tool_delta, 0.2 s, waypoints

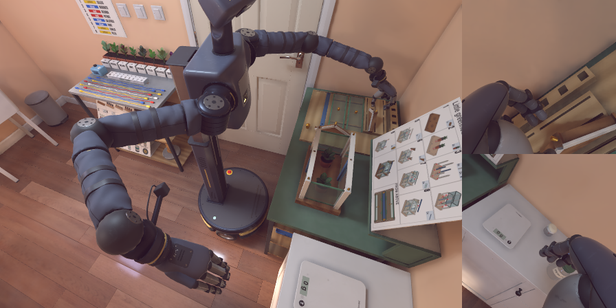R -113 555 111, 0 100 0, 96 0 -26, 96, tips 15 -12 123, 21 106 124, 4 106 125, -13 107 122, -28 104 102. L 693 779 870, 0 100 0, -93 0 37, 37, tips 15 -21 124, 23 -73 125, 6 -73 125, -10 -40 66, -22 -40 59. Base. Camera 913, -6 79 61, 100 8 0

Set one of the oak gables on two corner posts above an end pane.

R500500500t500500500i500500500r500500500 L500500511t500500500m500500500r500500500l500500500 B500500500
